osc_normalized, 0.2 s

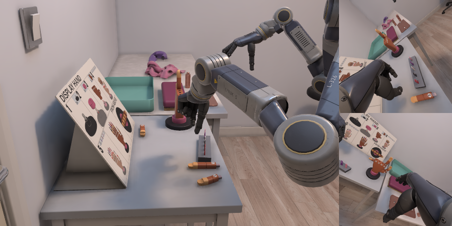R 401 -301 221, 19 5 -98, 95 25 20, 96, tips 15 -12 123, 21 106 124, 4 106 125, -13 107 122, -28 104 102. L 465 100 120, 9 0 -100, -51 86 -4, 17, tips 15 -24 124, 16 -69 125, 7 -44 74, -10 -40 66, -21 -39 60. Base. Camera 273 883 494, 30 -87 -38, -94 -33 0

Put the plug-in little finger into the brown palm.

[0.000, 0.000, 0.000, 0.000, 0.000, 0.000, -1.00, 0.000, 0.000, 0.000, 0.000, 0.000, 0.000, 0.000, 0.000, 0.000, 0.000, 0.000, 0.000, 0.000, 0.000, 0.000, -0.105, 0.241, -0.133, -0.092, 0.177, 0.027, 0.65, 0.000, 0.000, 0.000, 0.000, 0.000, 0.000, 0.000, 0.000, 0.000, 0.000, 0.000, 0.000, 0.000, 0.000, 0.000, 0.000, 0.000, 0.000]
